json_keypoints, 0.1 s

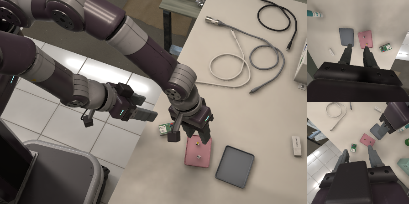R 495 106 192, 62 33 -71, 68 -68 28, 60. L 647 74 171, 27 -8 -96, -91 31 -28, 36. Camera 686 -344 1123, -17 45 -88, 96 27 -5
{"right": {"points": [420.1, 66.7, 276.9, 467.7, 133.0, 180.3, 522.0, 78.7, 202.8]}, "left": {"points": [615.0, 83.9, 286.4, 621.3, 83.0, 163.3, 672.4, 65.8, 178.9]}}

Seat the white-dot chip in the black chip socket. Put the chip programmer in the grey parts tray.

{"right": {"points": [422.4, 76.0, 258.4, 478.5, 150.0, 172.5, 522.8, 84.1, 181.9]}, "left": {"points": [617.7, 80.8, 283.8, 626.0, 80.9, 160.8, 676.5, 62.4, 177.1]}}
